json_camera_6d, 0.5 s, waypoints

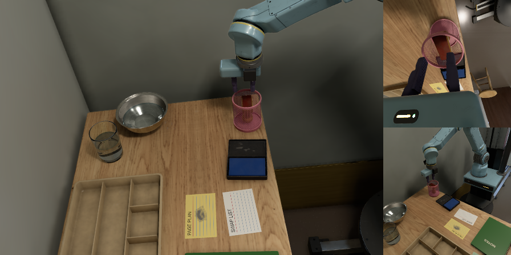R 161 -112 1180, 12 66 74, 99 -2 -15, 36. Camera 1659, -12 -70 -70
{"arm": {"position": [0.161, -0.112, 1.180], "rotation": [0.084, -0.749, 0.657, 0.989, -0.020, -0.149], "gripper": 0.036}}

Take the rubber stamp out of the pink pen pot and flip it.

{"arm": {"position": [0.171, -0.089, 1.192], "rotation": [0.071, -0.589, 0.805, 0.992, -0.045, -0.121], "gripper": 0.036}}
